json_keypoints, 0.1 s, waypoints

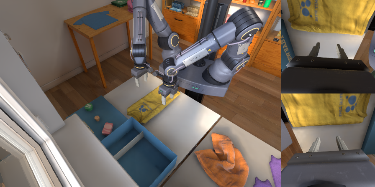R 353 -228 114, -1 0 -100, 97 -23 -1, 55. L 404 -26 115, 0 0 -100, -97 23 0, 55. Base. Camera 977 216 814, -55 -41 -72, -54 84 -6
{"right": {"points": [354.1, -228.5, 234.0, 317.1, -219.4, 114.2, 389.7, -236.9, 113.8]}, "left": {"points": [403.7, -25.5, 235.2, 367.3, -17.2, 115.2, 440.1, -34.4, 115.2]}, "base": [0.0, 0.0, 0.000]}

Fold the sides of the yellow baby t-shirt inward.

{"right": {"points": [359.9, -200.5, 224.0, 322.9, -192.3, 104.2, 395.8, -208.8, 103.9]}, "left": {"points": [397.7, -53.5, 225.2, 361.3, -45.0, 105.2, 434.3, -61.8, 105.2]}, "base": [0.0, 0.0, 0.001]}
